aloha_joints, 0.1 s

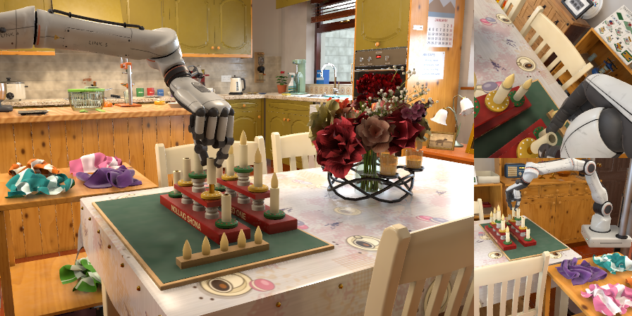R joints -24 26 71 -60 83 50, 724 169 949, -1 -2 -100, 75 -66 0, 6, tips 22 47 176, 23 85 178, 10 64 89, -15 61 79, -31 59 72. Torso joints 333. Camera 695 -863 1136, 8 98 -18, 100 -9 -1
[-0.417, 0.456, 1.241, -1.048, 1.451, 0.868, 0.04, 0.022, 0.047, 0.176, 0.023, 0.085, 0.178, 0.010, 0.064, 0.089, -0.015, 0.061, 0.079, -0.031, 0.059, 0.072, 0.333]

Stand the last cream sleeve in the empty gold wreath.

[-0.418, 0.459, 1.287, -1.041, 1.401, 0.919, 0.00, 0.023, 0.061, 0.172, 0.025, 0.072, 0.174, 0.009, 0.064, 0.089, -0.015, 0.061, 0.079, -0.030, 0.058, 0.073, 0.333]
